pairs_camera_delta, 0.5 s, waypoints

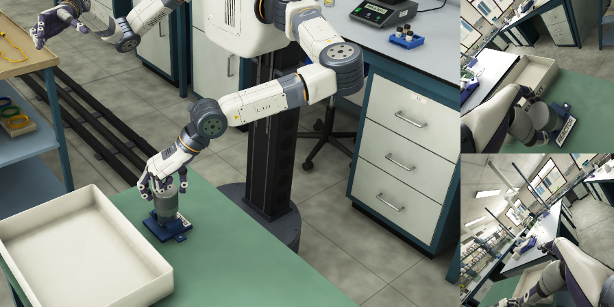R -433 -311 1382, 53 61 -59, -83 24 -50, 96, tips 15 -12 123, 21 106 124, 4 106 125, -13 107 122, -28 104 102. L -153 89 1268, -1 82 57, 97 -13 21, 64, tips 15 -7 125, 24 -86 125, 7 -86 126, -10 -40 65, -22 -39 59. Camera 1710, 2 -82 -57

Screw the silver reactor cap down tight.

R: position x=+0 y=+0 z=+0 | L: position x=-1 y=+0 z=+0 rotation rx=+0.9 ry=-36.4 rz=-24.8 thumb thumb_x=+0 thumb_y=+0 thumb_z=+0 index index_x=+0 index_y=+0 index_z=+0 middle middle_x=+0 middle_y=+0 middle_z=+0 ring ring_x=+0 ring_y=+0 ring_z=+1 little little_x=+0 little_y=+0 little_z=+0
